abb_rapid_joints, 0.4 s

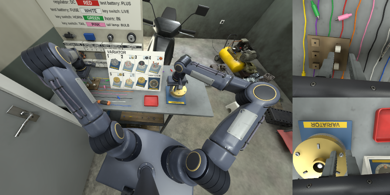R joints 14 61 64 89 -68 86 -133, 484 -43 109, 0 -1 -100, -30 95 -1, 17. L joints 36 31 -12 74 -8 61 -115, 403 584 92, 0 0 -100, -95 -31 0, 28. Torso joints 527. Base. Head 17 59. Camera 39 21 676, 50 15 -85, 29 -96 0
T_ROB_R: MoveAbsJ [13.7,61.0,63.7,89.5,-67.7,85.6,-133.2], vmax, fine, tool0;
T_ROB_R: g_MoveTo 17.3;
T_ROB_L: MoveAbsJ [36.2,30.7,-12.5,74.2,-8.1,61.3,-115.2], vmax, fine, tool0;
T_ROB_L: g_MoveTo 28.4;
Set_torso [527.4];
Set_base [0.0,0.0,0.0];
Set_head [16.8,58.6];

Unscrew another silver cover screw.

T_ROB_R: MoveAbsJ [13.5,59.6,64.3,88.7,-66.0,86.5,-131.5], vmax, fine, tool0;
